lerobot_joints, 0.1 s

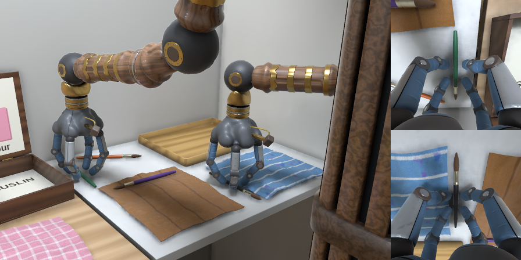R joints -12 -16 -14 102 -4 -86 -18, 362 -64 25, 0 0 -100, 71 71 0, 36, tips 0 -28 179, 27 0 179, 0 27 179, -27 0 179. L joints -26 21 40 65 -13 -81 -57, 662 237 26, 0 0 -100, -68 74 0, 45, tips 0 32 179, 32 -1 179, 0 -32 179, -32 0 178. Torso joints 622. Camera -353 691 516, 72 -62 -32, -64 -77 3
{"right_j1.pos": -12.3, "right_j2.pos": -16.1, "right_j3.pos": -14.5, "right_j4.pos": 101.6, "right_j5.pos": -4.1, "right_j6.pos": -85.9, "right_j7.pos": -18.3, "right_grip.pos": 18, "right_thumb_x.pos": 0.0, "right_thumb_y.pos": -27.7, "right_thumb_z.pos": 179.0, "right_index_x.pos": 27.3, "right_index_y.pos": 0.0, "right_index_z.pos": 178.9, "right_middle_x.pos": 0.0, "right_middle_y.pos": 27.4, "right_middle_z.pos": 178.9, "right_ring_x.pos": -27.4, "right_ring_y.pos": 0.0, "right_ring_z.pos": 178.9, "left_j1.pos": -26.5, "left_j2.pos": 20.8, "left_j3.pos": 40.0, "left_j4.pos": 64.8, "left_j5.pos": -13.2, "left_j6.pos": -81.1, "left_j7.pos": -56.9, "left_grip.pos": 23, "left_thumb_x.pos": 0.0, "left_thumb_y.pos": 31.9, "left_thumb_z.pos": 178.7, "left_index_x.pos": 31.6, "left_index_y.pos": -0.5, "left_index_z.pos": 178.8, "left_middle_x.pos": 0.5, "left_middle_y.pos": -32.2, "left_middle_z.pos": 178.5, "left_ring_x.pos": -32.0, "left_ring_y.pos": 0.4, "left_ring_z.pos": 178.4, "t1.pos": 622.1}

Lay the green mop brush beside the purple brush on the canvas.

{"right_j1.pos": -12.3, "right_j2.pos": -16.1, "right_j3.pos": -14.4, "right_j4.pos": 100.4, "right_j5.pos": -4.1, "right_j6.pos": -84.5, "right_j7.pos": -18.4, "right_grip.pos": 18, "right_thumb_x.pos": 0.0, "right_thumb_y.pos": -27.8, "right_thumb_z.pos": 179.2, "right_index_x.pos": 27.7, "right_index_y.pos": 0.0, "right_index_z.pos": 179.1, "right_middle_x.pos": 0.0, "right_middle_y.pos": 27.8, "right_middle_z.pos": 179.1, "right_ring_x.pos": -27.8, "right_ring_y.pos": 0.0, "right_ring_z.pos": 179.1, "left_j1.pos": -26.1, "left_j2.pos": 21.0, "left_j3.pos": 39.8, "left_j4.pos": 63.4, "left_j5.pos": -13.3, "left_j6.pos": -79.6, "left_j7.pos": -56.8, "left_grip.pos": 23, "left_thumb_x.pos": 0.0, "left_thumb_y.pos": 32.0, "left_thumb_z.pos": 178.7, "left_index_x.pos": 31.3, "left_index_y.pos": -0.5, "left_index_z.pos": 178.7, "left_middle_x.pos": 0.6, "left_middle_y.pos": -32.3, "left_middle_z.pos": 178.5, "left_ring_x.pos": -32.1, "left_ring_y.pos": 0.5, "left_ring_z.pos": 178.4, "t1.pos": 622.1}
